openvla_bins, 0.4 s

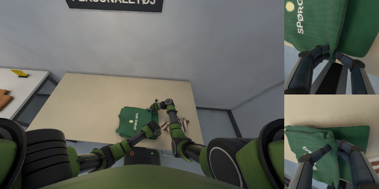R 79 168 981, -37 47 80, 92 27 27, 0, tips 0 -8 142, 12 9 145, -12 9 145. L 60 348 874, -38 47 80, 92 27 28, 2, tips 0 8 141, 12 -11 145, -12 -11 145. Base. Head 0 57. Camera 1809, 1 -54 -84

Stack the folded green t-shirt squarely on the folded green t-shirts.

134 128 128 128 127 129 0 128 128 128 128 128 128 128 128 128 134 128 128 128 127 129 0 128 128 128 128 128 128 128 128 128 126 84 127 128 128
